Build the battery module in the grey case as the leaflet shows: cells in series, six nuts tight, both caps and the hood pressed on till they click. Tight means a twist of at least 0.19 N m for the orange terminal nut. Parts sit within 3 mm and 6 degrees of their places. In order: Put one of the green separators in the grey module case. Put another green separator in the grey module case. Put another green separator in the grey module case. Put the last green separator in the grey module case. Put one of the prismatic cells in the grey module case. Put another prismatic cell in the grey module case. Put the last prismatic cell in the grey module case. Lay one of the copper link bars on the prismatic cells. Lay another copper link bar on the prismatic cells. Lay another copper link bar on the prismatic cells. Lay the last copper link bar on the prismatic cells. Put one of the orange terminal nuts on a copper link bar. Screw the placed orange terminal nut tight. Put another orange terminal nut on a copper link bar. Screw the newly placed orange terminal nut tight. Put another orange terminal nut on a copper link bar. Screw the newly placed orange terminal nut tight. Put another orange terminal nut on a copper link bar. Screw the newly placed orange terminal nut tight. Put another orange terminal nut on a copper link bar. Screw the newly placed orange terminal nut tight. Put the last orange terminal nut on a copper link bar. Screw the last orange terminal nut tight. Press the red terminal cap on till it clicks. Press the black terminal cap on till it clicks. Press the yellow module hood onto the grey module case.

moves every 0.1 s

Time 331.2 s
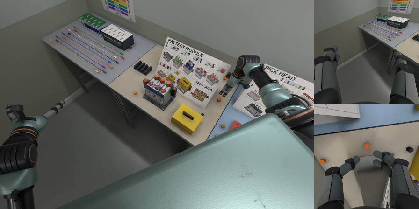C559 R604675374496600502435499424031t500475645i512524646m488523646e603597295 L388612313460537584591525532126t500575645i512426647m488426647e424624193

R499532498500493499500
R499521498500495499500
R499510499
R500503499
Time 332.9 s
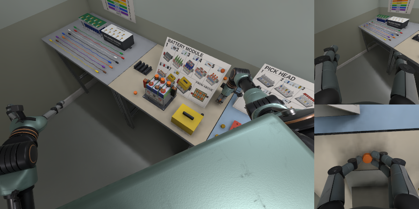C559 R605693374497600502439500421019t500481645i512518646m488518647e591603301 L388612313460537584591525532126t500575645i512426647m488426647e424624193

Rt500504500i500496500m500495500
Rt500499500i500496500m500501500
Ri500499500m500501500
Rt500505498i500498499m500496498
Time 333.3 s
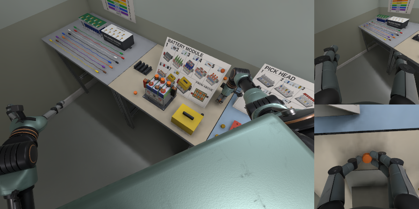C559 R605693374497600502439500421019t500481646i512515647m488518647e591603301 L388612313460537584591525532126t500575645i512426647m488426647e424624193

Rt500510497i500496499m500493498
Rt500507498m500494499
Rt500507498i500495498m500494498
R500498499i500494498m500493498
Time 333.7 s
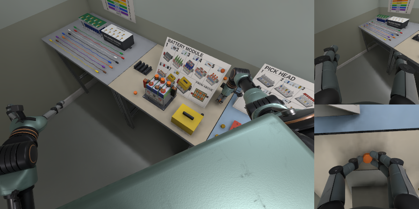C559 R605693374497600502439500421016t500483645i512515646m488517647e591603301 L388612313460537584591525532126t500575645i512426647m488426647e424624193

R500492499
R500483499m500493498
R500472499500499500500t500508497
R500462499500498500500
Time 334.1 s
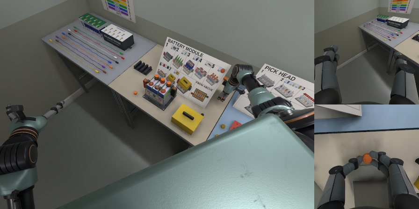C559 R605685374497600502440500420015t500483645i512515646m488516647e595602298 L388612313460537584591525532126t500575645i512426647m488426647e424624193

R500451499500497500500
R500443498500496500500t500509497i500494498m500492497
R499438499500495500500t500510496i500493497m500491497
R499438498500495500500
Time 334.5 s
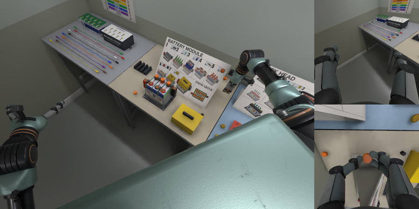C559 R605662374498600502445501417015t500483645i512514646m488516647e607594294 L388612313460537584591525532126t500575645i512426647m488426647e424624193

R499437499499496499500
R498438499499496498500
R492440499498495497500
R483446498497494496500
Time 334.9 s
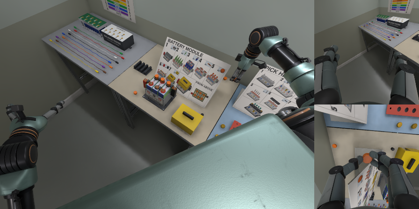C559 R603637374502600500451501413015t500484645i512514646m488516647e615580295 L388612314460537584591525532126t500575645i512426647m488426647e424624193

R466464498499492499500
R450487497501490504500
R442502496501489505500
R439506497501488503500
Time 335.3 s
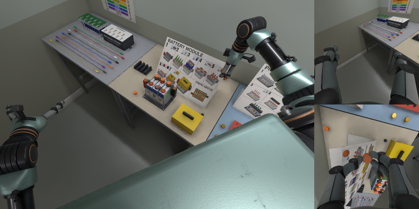C559 R582632373498600501464501407015t500484645i512514646m488516647e610586298 L388612314460537584591525532126t500575645i512426647m488426647e424624193

R439507497501488500500
R438507497501489499500
R438507497505489499500
R439507496508489500500
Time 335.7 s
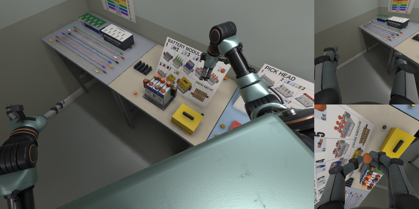C559 R557636373499600506480505402015t500484645i512514646m488516647e591603301 L388612313460537584591525532126t500575645i512426647m488426647e425624193

R439508495510488500500
R440508495509488500500
R441508496506489501500
R441507497504489501500
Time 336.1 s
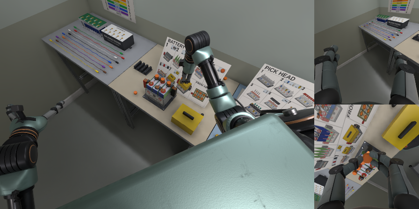C559 R532639372496599516496516401015t500484645i512514646m488516647e568615299 L388612313460537584591525532126t500575645i512426647m488426647e425624193

R439510498500489500500
R443513498496489499500
R455522499491491497500
R472529499489493496500
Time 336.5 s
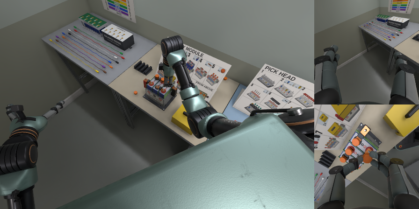C559 R511647372498600507510507401015t500484645i512514646m488516647e543616298 L389612313460537584591525532126t500575645i512426647m488426647e425624193

R486529499491496497500
R497522499495498498500
R502512499
hold
